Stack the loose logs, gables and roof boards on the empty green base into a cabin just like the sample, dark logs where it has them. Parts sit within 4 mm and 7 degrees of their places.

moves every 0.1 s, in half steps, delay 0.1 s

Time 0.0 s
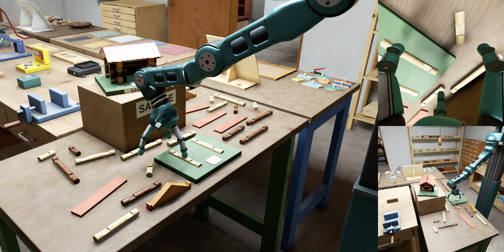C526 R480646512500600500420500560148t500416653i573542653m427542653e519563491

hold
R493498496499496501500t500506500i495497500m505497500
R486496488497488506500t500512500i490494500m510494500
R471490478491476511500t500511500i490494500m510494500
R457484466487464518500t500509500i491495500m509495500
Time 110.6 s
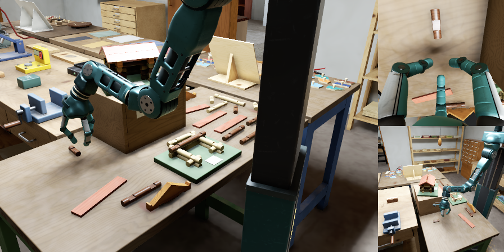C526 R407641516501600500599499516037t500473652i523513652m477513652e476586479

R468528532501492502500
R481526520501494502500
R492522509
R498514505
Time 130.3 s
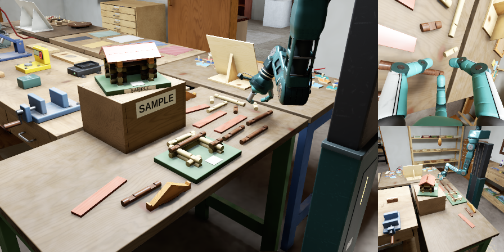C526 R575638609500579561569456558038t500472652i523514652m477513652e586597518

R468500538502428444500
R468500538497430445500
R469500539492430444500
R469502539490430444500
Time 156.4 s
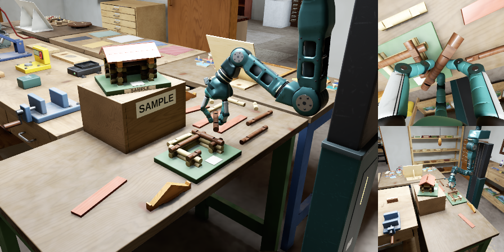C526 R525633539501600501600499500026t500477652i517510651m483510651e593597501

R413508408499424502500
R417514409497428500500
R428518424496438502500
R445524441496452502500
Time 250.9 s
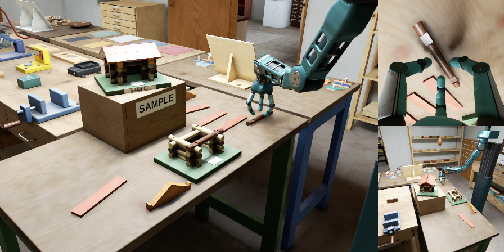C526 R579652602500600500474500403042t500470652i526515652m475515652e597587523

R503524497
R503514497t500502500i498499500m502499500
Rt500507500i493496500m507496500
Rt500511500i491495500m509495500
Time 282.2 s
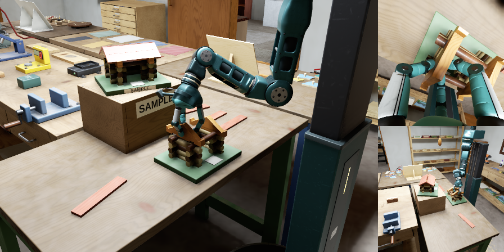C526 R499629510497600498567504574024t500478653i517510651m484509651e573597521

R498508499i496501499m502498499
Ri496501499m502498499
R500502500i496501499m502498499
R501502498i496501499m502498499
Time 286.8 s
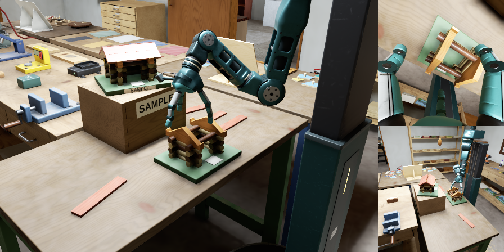C526 R499616510496600497567505574148t500417653i571541653m428541653e567597522

hold
R500488500t500502500i499500500m501500500
R500472503500500503500t500512500i495497500m506497500
R500454513499502507500t500513500i490494500m510494500
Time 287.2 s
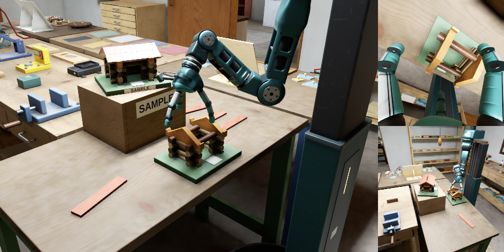C526 R499615510496600497567505574148t500416653i572542653m427542653e567596522

R501440527501508508500t500510499i491495499m509495499
R502438561501520508500t500506499i491495499m509495499
R504446596504532508500t500505500i491495500m509495500
R505462617506538508500t500505500i490494500m510494500
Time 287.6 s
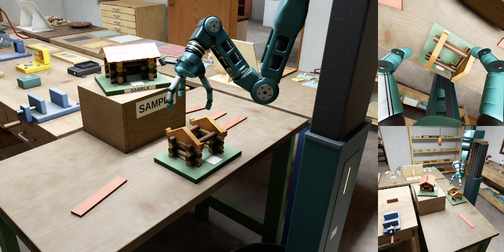C526 R499603517490599498572509569124t500430652i561535652m439535653e562596523

R506476626509542508500t500505500i489494500m510494500
R505488630511544506500t500507500i490494500m510494500
R505496630512544504500t500508500i490494500m510494500
R505498630513544503500t500508500i490494500m510494500
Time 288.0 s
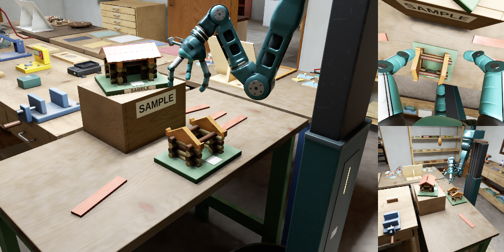C526 R500597544485599507589511545100t500437652i549528652m451528652e560595530

R505500630513544500500t500508500i490494495m510494495
R503502632513546497500t500508500i490494491m510494491
R502502633513546497500t500509500i496497495m504497495
R502504633511544496500t500512495i497498495m503498495
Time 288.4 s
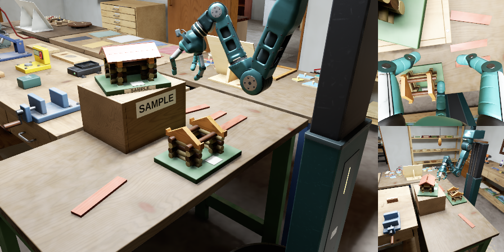C526 R501597572488598519599509514073t500448652i535520648m465520648e558593537

R503512632508544496500t500512492
R503528626507542495500t500502501i496498497m504498497
R502546621505540494500t500502503i495497498m505497498
R502572608504536493500t500503496i501500500m499500500
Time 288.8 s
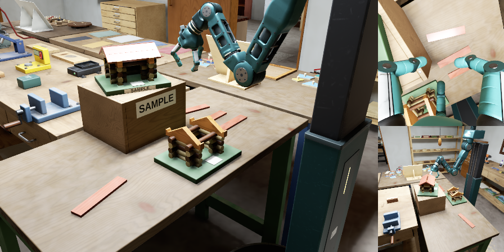C526 R502600600499597525598506482059t500460647i532518643m468518643e554589547

R501594591501530493500t500505495i499499500m501499500
R500610570499522492500t500504496i498499499m502499499
R501618552496516492500t500499498i502501501m498501501
R499620536492510491500t500499498
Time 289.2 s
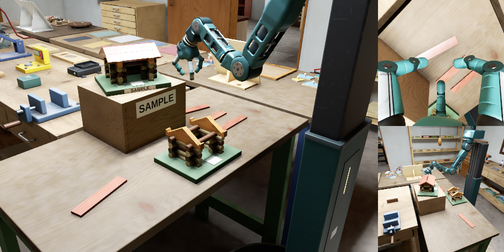C526 R503618621511597523592499460053t500464645i529517642m470517642e552587553

R499618523492506491500
R498598512494502492500
R500574503494500495500
R500550500497500497500
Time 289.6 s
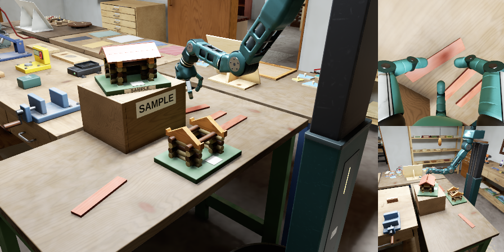C526 R503642626519597516589490455057t500463643i532518643m468518643e549583558

R500532500498500499500
R500516497
hold
hold
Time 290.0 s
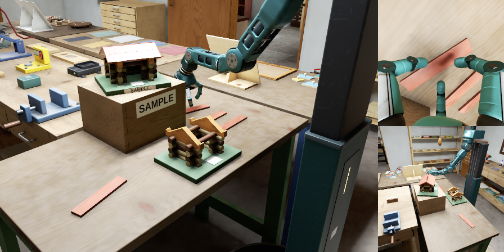C526 R503650626521597514588487455058t500463643i532518643m468519643e548582559

hold
R507508501
R512516502
R513520500
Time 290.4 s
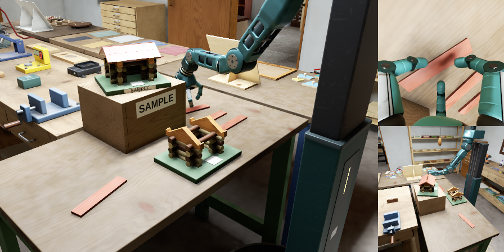C526 R504651626520597514589488455058t500463643i532518643m468519643e548582559

R512522502
R507526501
R502526501
R500520500
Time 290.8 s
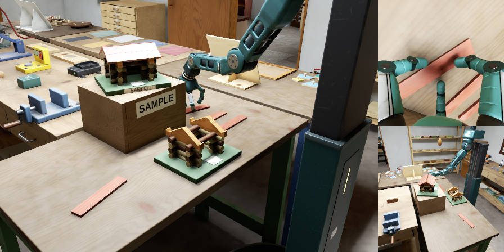C526 R506656627520597514589488455058t500463643i532518643m468519643e549582560

R500514500t500502497i498499496m502499496
R500510500t500509493i493496493m507496493
R500508500t500512494i490494494m510494494
R500506503i491495497m509495497
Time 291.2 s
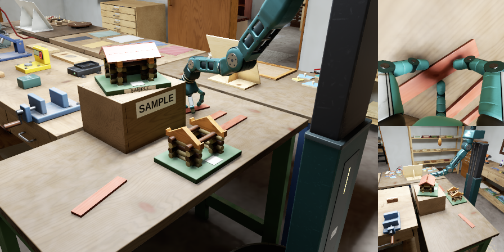C526 R506659627520597514589488455043t500471638i526515638m473515638e548581561

R500504503t500500502i502501500m499501500
Rt500495504i502501500m501499499
R501504498t500496503i501501500m503498498
R501504498t500499501i497498497m505497497
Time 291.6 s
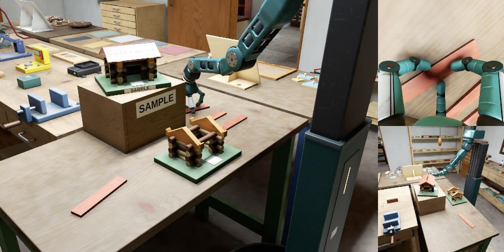C526 R506660627520597514589488455044t500469640i525514637m473515638e548581561

Rt500507494i492495496m509495496
Ri493496497m508495497
Rm507496498
R500502500i498499500
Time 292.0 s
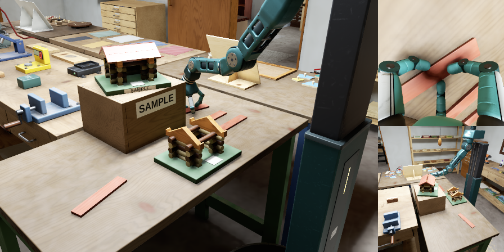C526 R506660627520597514589488455038t500469638i518510634m475515637e548581561

hold
R500500500
R498492499
R497482500
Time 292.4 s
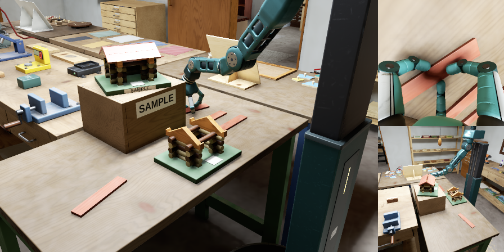C526 R506660627520597514589488455037t500470637i517510634m474515638e548581561

R497464500
R501446498500498500500
R509428492
R517414485500496500500
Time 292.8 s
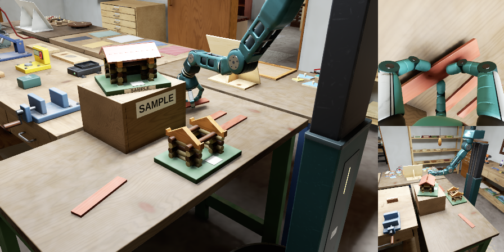C526 R506648626520597514589488456037t500470637i517510634m474515638e550584558

R525408476500494500500
R533410465498492499500t500506497m508494496
R546418453498490499500
R557428443498488499500
